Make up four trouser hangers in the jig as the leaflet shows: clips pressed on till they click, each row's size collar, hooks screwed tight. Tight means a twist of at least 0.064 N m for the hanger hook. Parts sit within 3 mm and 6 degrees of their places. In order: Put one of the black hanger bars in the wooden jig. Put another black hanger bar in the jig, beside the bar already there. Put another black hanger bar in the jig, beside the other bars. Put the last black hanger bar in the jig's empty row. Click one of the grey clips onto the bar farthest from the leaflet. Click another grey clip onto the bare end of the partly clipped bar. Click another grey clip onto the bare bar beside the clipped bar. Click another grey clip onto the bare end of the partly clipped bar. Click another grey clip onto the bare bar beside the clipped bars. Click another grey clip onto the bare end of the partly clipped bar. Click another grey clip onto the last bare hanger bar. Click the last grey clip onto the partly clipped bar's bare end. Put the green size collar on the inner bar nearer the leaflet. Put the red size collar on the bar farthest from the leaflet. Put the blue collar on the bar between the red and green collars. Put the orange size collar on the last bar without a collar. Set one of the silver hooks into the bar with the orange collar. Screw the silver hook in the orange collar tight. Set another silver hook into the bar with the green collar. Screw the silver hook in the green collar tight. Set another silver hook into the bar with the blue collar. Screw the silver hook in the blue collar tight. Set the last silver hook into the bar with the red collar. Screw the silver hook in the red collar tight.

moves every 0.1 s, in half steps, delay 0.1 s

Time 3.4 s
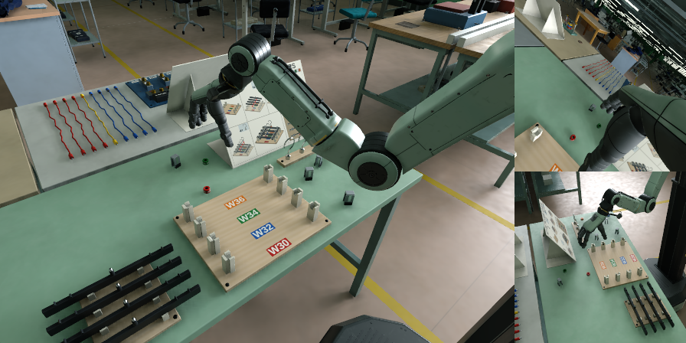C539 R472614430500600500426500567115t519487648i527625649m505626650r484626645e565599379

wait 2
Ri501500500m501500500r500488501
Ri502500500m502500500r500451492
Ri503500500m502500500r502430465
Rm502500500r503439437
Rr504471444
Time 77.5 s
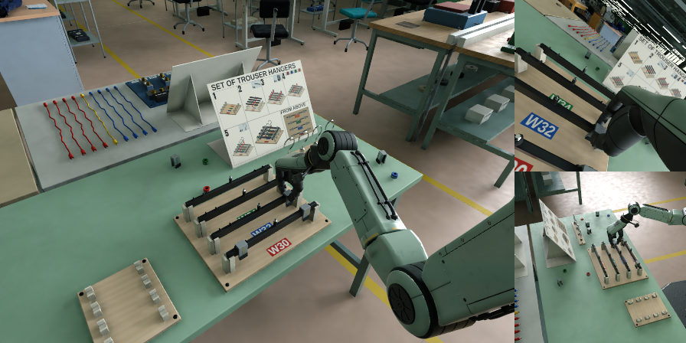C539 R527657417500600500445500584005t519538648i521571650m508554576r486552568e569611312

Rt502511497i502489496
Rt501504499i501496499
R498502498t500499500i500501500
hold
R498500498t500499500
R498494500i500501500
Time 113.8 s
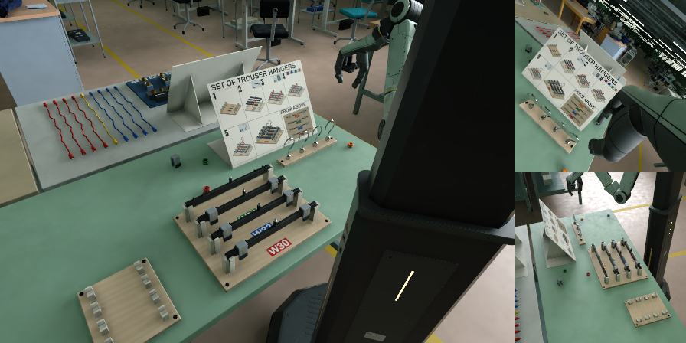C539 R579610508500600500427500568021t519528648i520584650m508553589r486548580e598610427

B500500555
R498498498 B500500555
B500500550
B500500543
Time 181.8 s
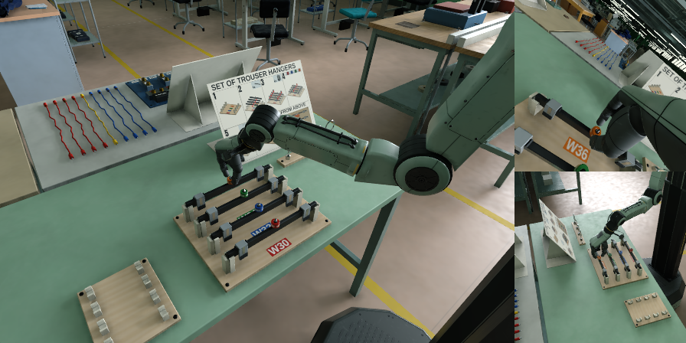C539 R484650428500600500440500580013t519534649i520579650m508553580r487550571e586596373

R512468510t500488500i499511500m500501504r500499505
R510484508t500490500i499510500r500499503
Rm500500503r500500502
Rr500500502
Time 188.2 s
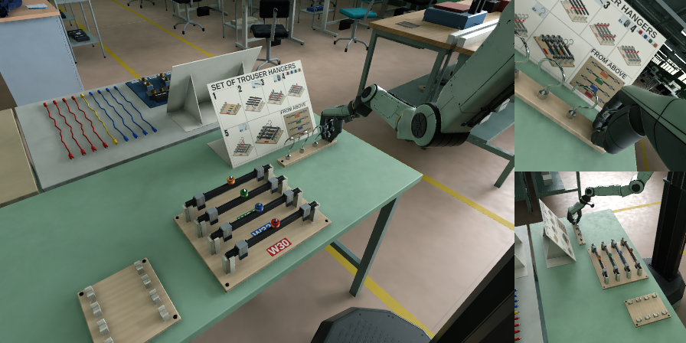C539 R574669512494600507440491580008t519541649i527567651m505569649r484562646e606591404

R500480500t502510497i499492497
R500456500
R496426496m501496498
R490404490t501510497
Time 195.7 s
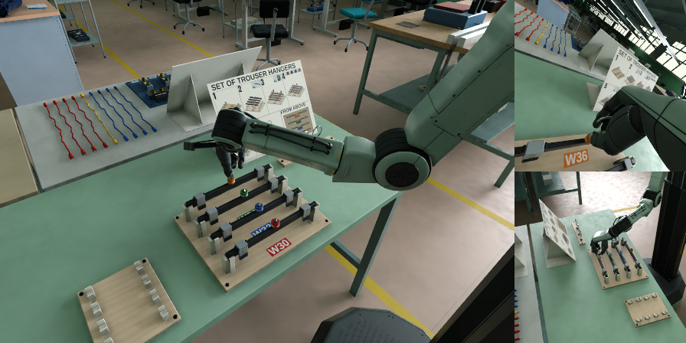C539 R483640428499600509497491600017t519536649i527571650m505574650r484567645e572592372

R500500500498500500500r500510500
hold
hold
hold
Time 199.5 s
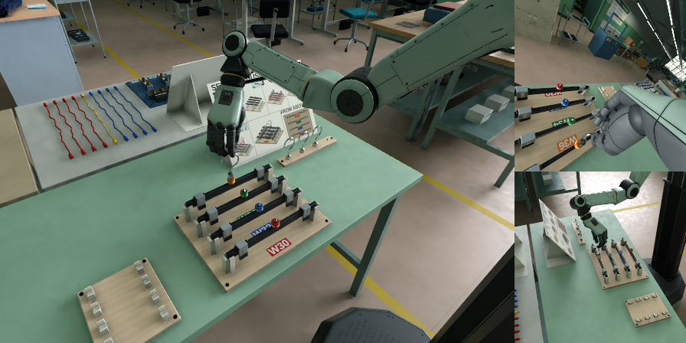C539 R486626428499600500471500404014t519539648i527572650m505573650r484574645e557574405

R500518498500528498500
R498510496500554500500
R500504496500566500500
R500502496500568500500
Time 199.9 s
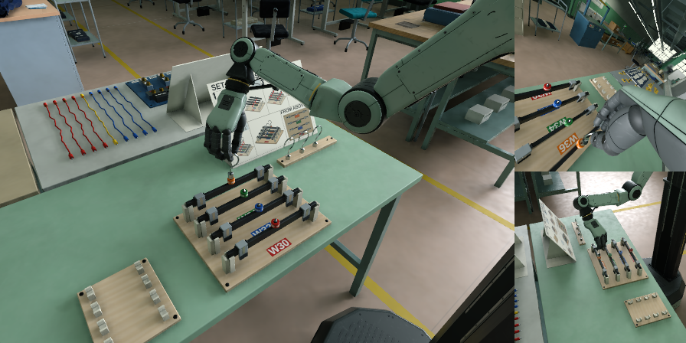C539 R486629427501600500440500420015t519539648i527572650m505573650r484574645e565582400

R498502496500566502500
R496502498500566502500t501501501
R496500498500568500500
R496500498500568500500
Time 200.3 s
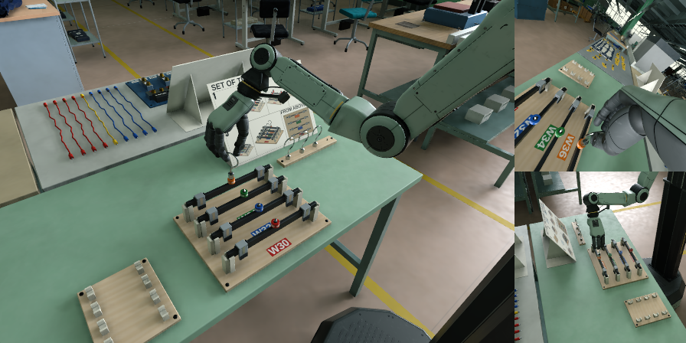C539 R485629427501600499408500460015t519539649i527572650m505573650r484574645e576590391

R496500498502566500500t501502500
R496500498502566500500
R496502500502566502500t501502499
R496502500502566502500
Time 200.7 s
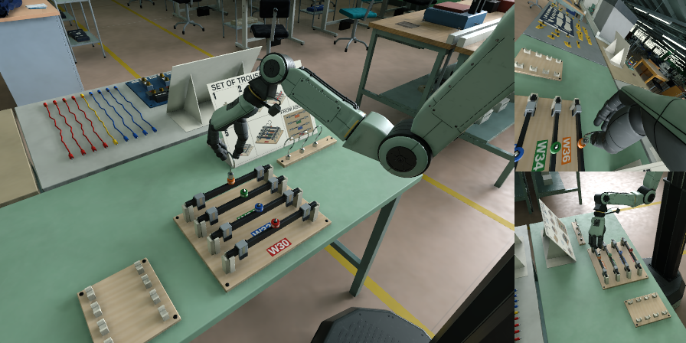C539 R485629426501600499400501504014t519539649i527572650m505573650r484574645e582593384

R496500500502564500500
R496500500502564500500
R496500502502564500500
R496500502502564500500
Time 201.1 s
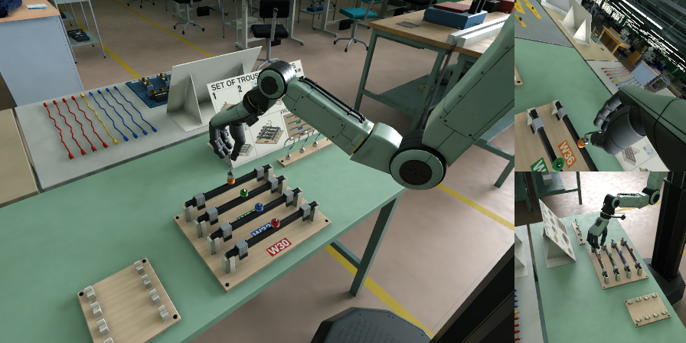C539 R484630427500600499414500551014t520540649i527572650m505573650r484574645e585596377

R496500502500564500500
R496500502500566500500t500500499
R496500502502566498500
R496500502502566498500
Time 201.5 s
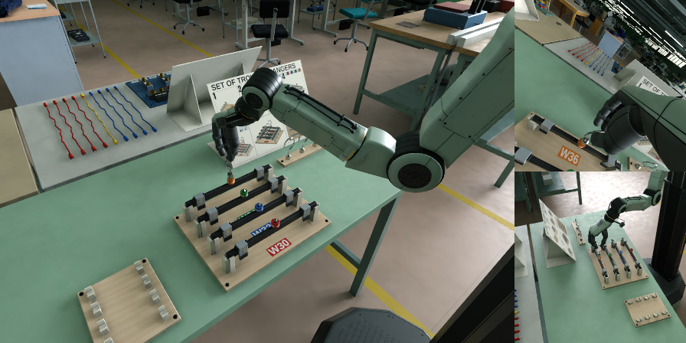C539 R483630427499600499449500586014t520540648i527572650m505573650r484574645e582595374

R498500502500566498500
R498498504500568498500m500499499r500498500
R498498504500568498500t501504499i500497499m500498499r500495500
R498500504500566498500t501509498i500495499m500496499r500494500
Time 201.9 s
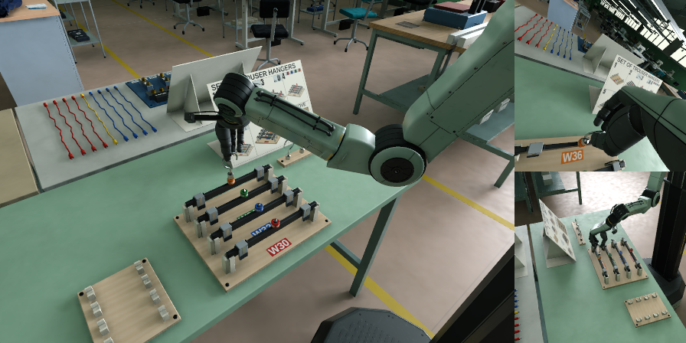C539 R483630428498600500505501600014t519540648i527572650m505573650r484572645e568590375

R500500504500566498500t501511497i500494498m500496499
R502498502500564498500
R500494500500520498500t500502500m500497499r500499500
R498492498500466498500t499498501i500500501m500499500r500499500
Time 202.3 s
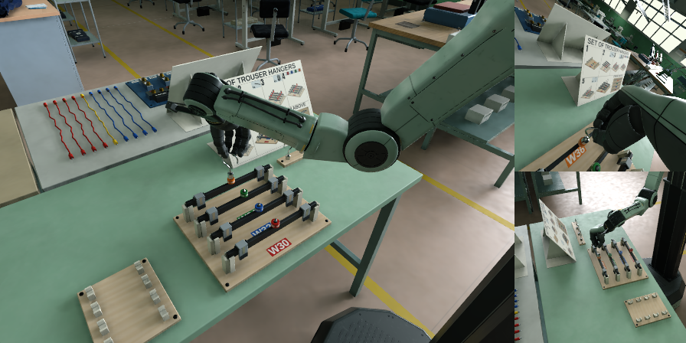C539 R483630429499600500540500592003t520547646i527567648m505570649r484567645e558584377

R502488496500440498500t499497501i500501501
R504482496500434500500r500498500
R502484496500432500500t500494502i500505501m500503501r500507500
R500490496500432500500r500507500
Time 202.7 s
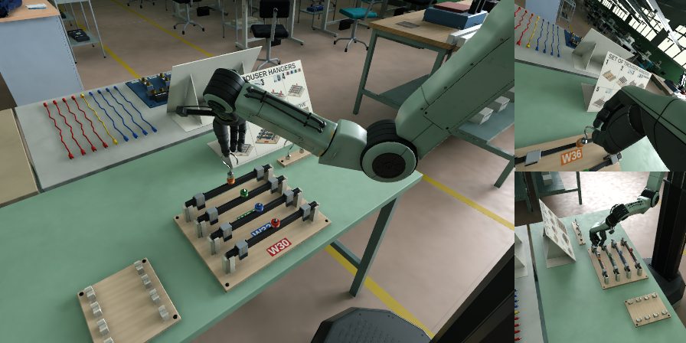C539 R483627428500600500499500600005t520544647i527568649m505569649r484566645e567589375

R500494498500434502500
R500498496500434502500
R504500496500434500500m500501500
R504500496500434500500
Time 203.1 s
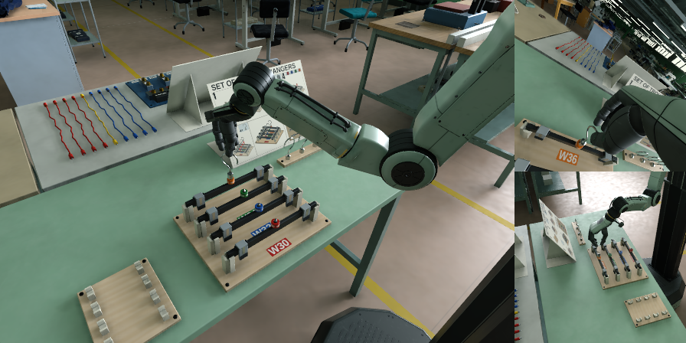C539 R483626427500600500449500586014t520540649i527573650m505572650r484573645e578594375

R502500498498434502500
R502502498498434502500
R504502500498434502500
R504500500498434500500
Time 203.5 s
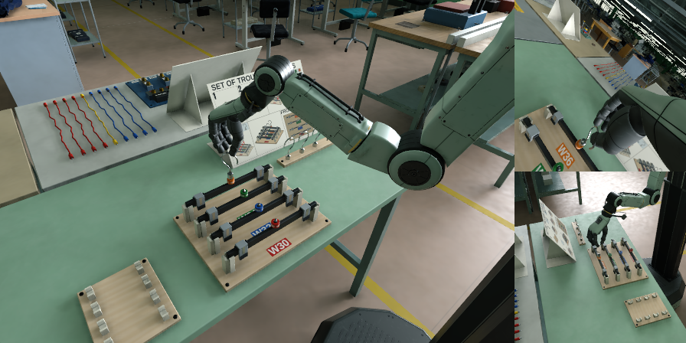C539 R484626426500600500410500544014t520540649i527573650m505573650r484573645e584595378

R504500500498434500500
R504500500498434500500
R504500500498434500500
R504500500498434500500
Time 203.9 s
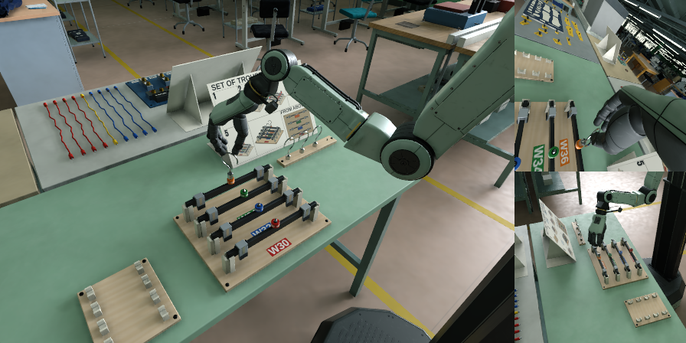C539 R485625426500600500400500495014t520540649i527573650m505573650r484573645e581593384

R504502502498434500500
R504500502498434500500
R504500502498434498500
R504500502498434498500
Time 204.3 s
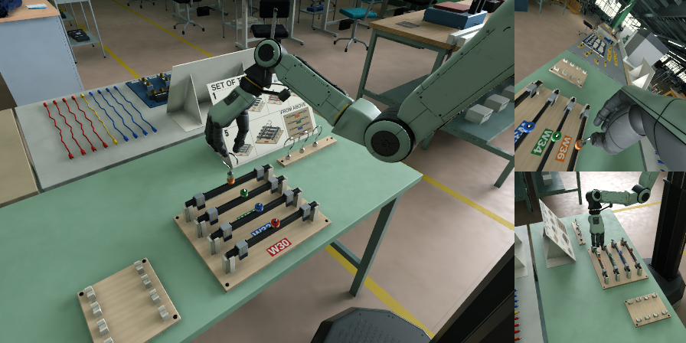C539 R485626426500600500412500452014t520540649i527573650m505573650r484573645e575589391

R504500502498434498500
R502502504498434498500
R502508504498434498500
R502514502500436498500
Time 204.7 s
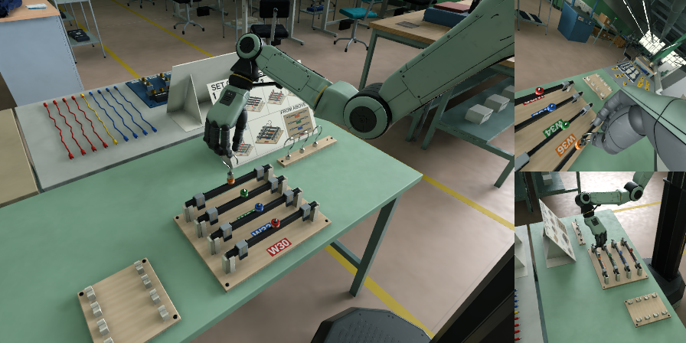C539 R486627427500600500453500412014t520540649i527573650m505573650r484573645e562579403

R502512502500456500500
hold
hold
hold
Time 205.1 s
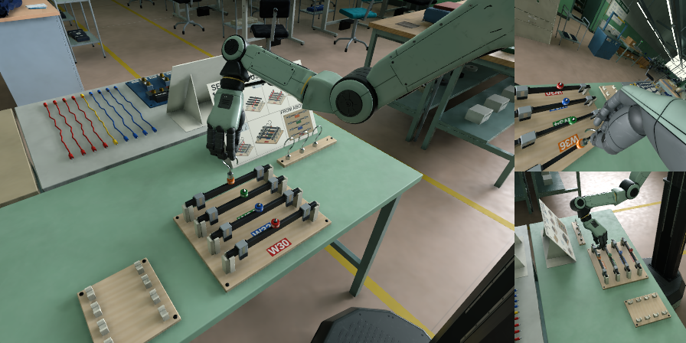C539 R486628428500600500471500404014t520540649i527573650m505573650r484573645e557575405

hold
R498506498500528498500
R496510496500556498500
R500508496500566500500
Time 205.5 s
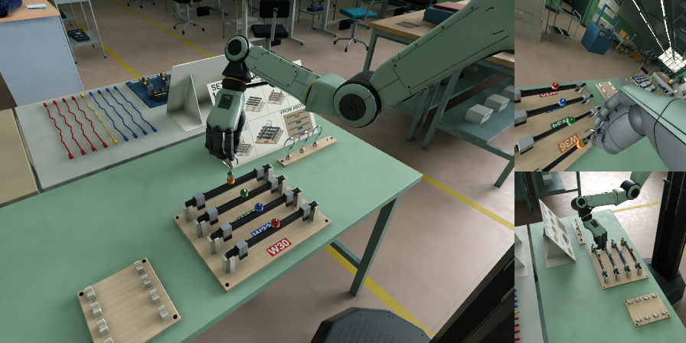C539 R486629427501600500457500410014t520540649i527573650m505573650r484573645e559576404

R500502496500568502500
R500500496500568502500
R498500498500568500500
R496502498500566500500
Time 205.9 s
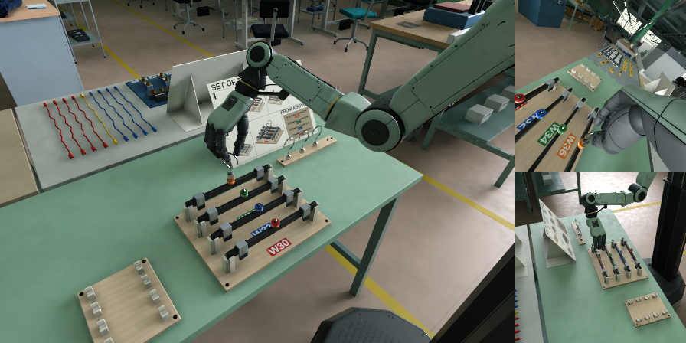C539 R486630427501600499414500448015t520539649i527573650m505573650r484573645e573588393

R496502498502566502500
R496500498502566502500
R496500498500566500500t500501499m500499499
R496500500500566500500
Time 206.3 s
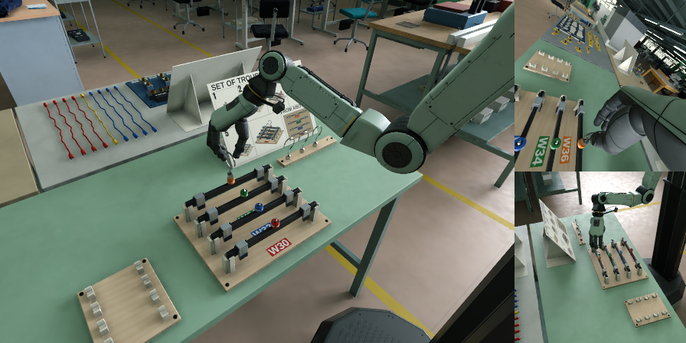C539 R485630426500600499400500490015t520539649i527573650m505573650r484573645e580593386

R496500500502566500500
R496500500502566500500m501499500
R496500500502564500500
R496500502502562500500
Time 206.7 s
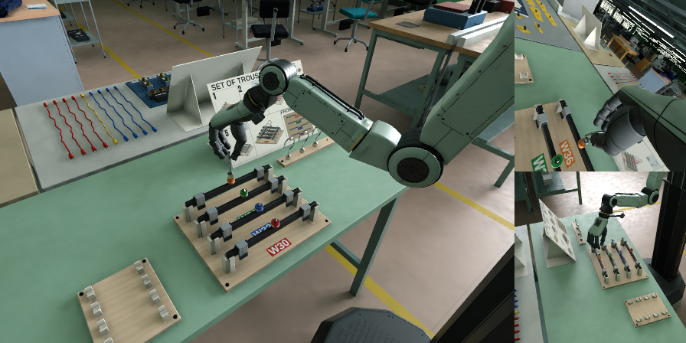C539 R484630426500600499409501540015t520539648i527573650m505573650r484573645e585595378

R496502502502562500500t500501500
R498502502502564498500
R498500502500566498500m499498500
R498500502500568500500
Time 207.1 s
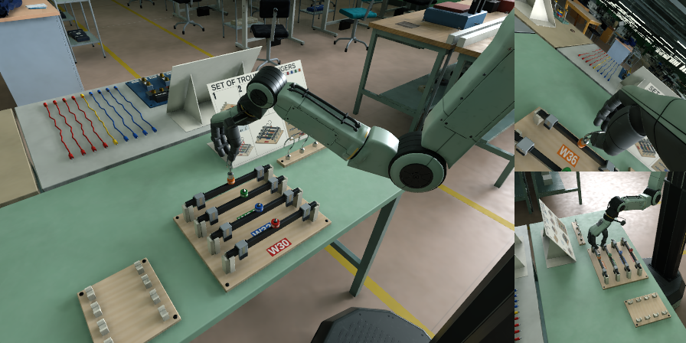C539 R483630427499600499438500579015t519539648i527573650m506573650r484573645e583595375

R498500502502566498500
R498502504502566498500t500501500m500499499
R498500504500566498500
R498500504500566498500
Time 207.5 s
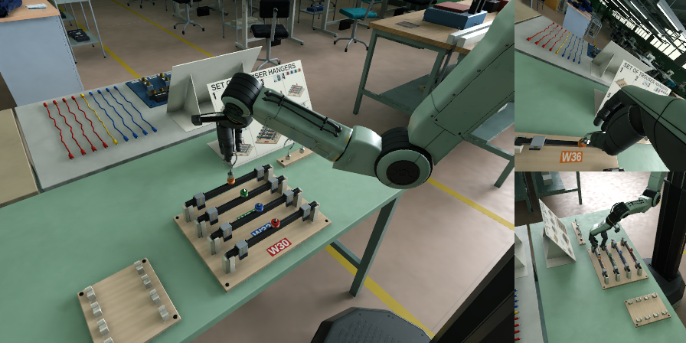C539 R483630428498600500491500600014t519539649i527573650m505572650r484573645e571591374

R500500504500566498500
R500500504500568498500
R500500502500564498500t500501501
R500496500498520496500
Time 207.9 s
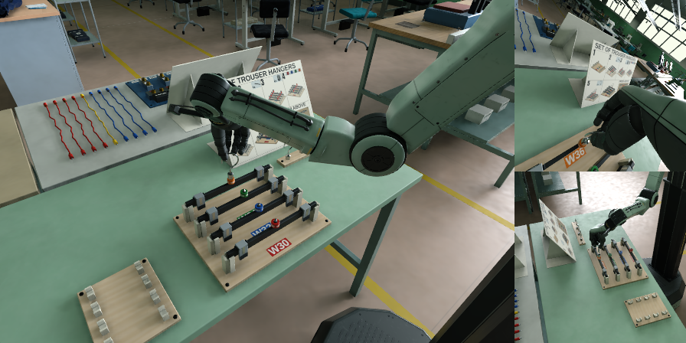C539 R483630429498600501536500593014t519540649i527573650m505572650r484573645e561586376

R500494498498466496500
R502490496500438500500t500500499m501500500
R504484494500432500500m500501500
R502484496500434500500
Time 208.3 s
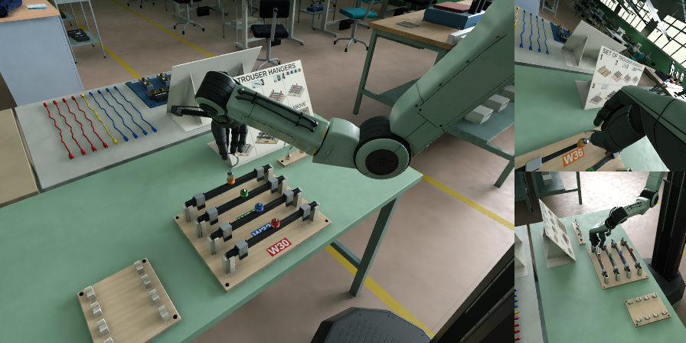C539 R483628428499600500511500599013t520540649i527573650m506572649r484573645e564588376

R498488498500434500500
R500494498500434500500
R502498496500434502500
R504500496500434502500
